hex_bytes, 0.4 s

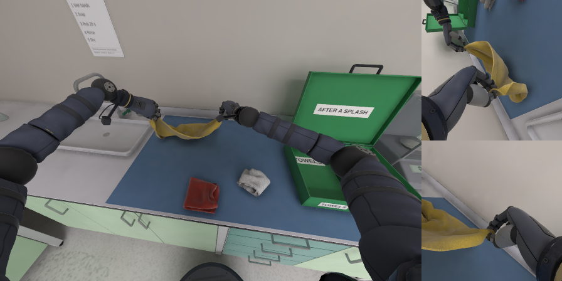R 58 394 600, -23 85 47, -19 -51 84, 3, tips 15 39 123, 21 57 125, 4 57 125, -13 52 122, -27 54 109. L -283 382 571, -9 78 62, -98 -19 9, 0, tips 17 -43 122, 22 -60 126, 4 -57 124, -12 -53 121, -28 -55 109. Base. Head -6 43. Camera 1477, 0 68 73, 100 0 0

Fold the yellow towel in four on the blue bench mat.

75F8DE4B78BB80B841FFF8008008008008008008008008008008008008008008006BD9DC5237F1760C13FFF800800800800800800800800800800800800800800800800800800800800
